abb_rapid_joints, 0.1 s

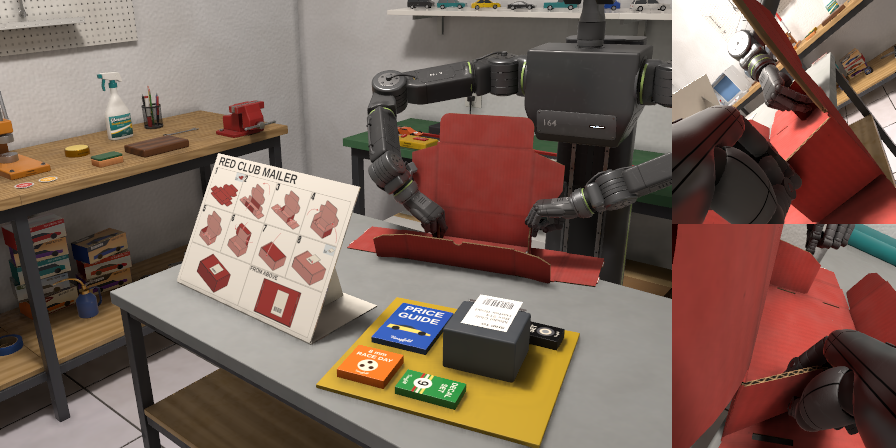R joints 82 59 -111 91 132 -58 -63, 423 -233 24, -35 4 -94, 17 99 -2, 0, tips -1 47 98, 19 39 102, 7 49 106, -9 36 47, -18 36 42. L joints 87 44 -120 115 -49 3 123, 415 9 63, 5 -39 -92, -21 89 -40, 0, tips 18 -37 68, 15 -39 104, 5 -36 63, -8 -34 55, -19 -32 50. Torso joints 738. Base. Camera 1831 448 645, -77 -53 -36, -56 83 -4
T_ROB_R: MoveAbsJ [82.5,58.8,-111.2,91.0,131.8,-57.8,-63.3], vmax, fine, tool0;
T_ROB_R: g_MoveTo 0.0;
T_ROB_R: Set_thumb [-0.9,47.0,97.9];
T_ROB_R: Set_index [18.5,38.8,102.3];
T_ROB_R: Set_middle [6.8,49.4,105.7];
T_ROB_R: Set_ring [-8.9,36.1,46.8];
T_ROB_R: Set_little [-18.5,35.5,42.3];
T_ROB_L: MoveAbsJ [86.8,44.0,-120.1,114.7,-49.4,3.3,122.9], vmax, fine, tool0;
T_ROB_L: g_MoveTo 0.0;
T_ROB_L: Set_thumb [17.9,-37.0,67.5];
T_ROB_L: Set_index [14.8,-38.6,104.0];
T_ROB_L: Set_middle [4.9,-36.3,62.7];
T_ROB_L: Set_ring [-8.2,-33.7,55.3];
T_ROB_L: Set_little [-18.7,-32.4,50.0];
Set_torso [737.9];
Set_base [0.0,0.0,0.0];

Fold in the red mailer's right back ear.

T_ROB_R: MoveAbsJ [81.4,58.4,-111.2,90.1,132.1,-57.4,-64.2], vmax, fine, tool0;
T_ROB_R: Set_thumb [18.1,74.0,78.9];
T_ROB_R: Set_index [15.4,26.4,94.7];
T_ROB_R: Set_middle [3.4,25.7,91.1];
T_ROB_R: Set_ring [-8.6,35.9,46.7];
T_ROB_R: Set_little [-18.0,35.1,42.8];
T_ROB_L: MoveAbsJ [95.1,45.9,-128.7,120.7,-47.0,-3.9,124.9], vmax, fine, tool0;
T_ROB_L: Set_thumb [18.7,-37.2,67.5];
T_ROB_L: Set_index [14.8,-39.6,105.0];
T_ROB_L: Set_middle [4.8,-36.1,62.9];
T_ROB_L: Set_ring [-8.2,-33.7,55.2];
T_ROB_L: Set_little [-18.8,-32.9,49.8];
Set_torso [737.0];
Set_base [0.1,0.0,0.0];
